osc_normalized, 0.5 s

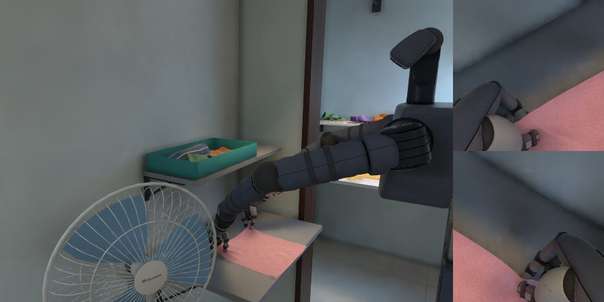R 655 -99 787, -18 24 -95, 98 5 -17, 0, tips 15 39 123, 17 52 125, 7 44 67, -10 41 59, -22 41 54. L 646 128 788, -19 -26 -95, -98 10 17, 0, tips 15 -40 123, 17 -52 124, 7 -45 63, -10 -43 56, -22 -42 51. Base. Camera 24 1109 1419, 51 -83 -21, -85 -52 0

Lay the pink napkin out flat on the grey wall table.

[0.111, 0.002, -0.036, 0.000, 0.000, 0.000, 1.00, -0.002, -0.011, 0.005, -0.005, 0.015, -0.001, 0.000, 0.000, 0.012, 0.000, 0.000, 0.013, 0.005, -0.006, 0.006, 0.103, -0.005, -0.033, 0.043, 0.012, -0.017, 1.00, -0.002, 0.014, 0.006, 0.001, -0.016, 0.005, 0.000, 0.000, 0.011, 0.000, 0.004, 0.012, 0.000, 0.000, 0.000, 0.000, 0.000, 0.000]
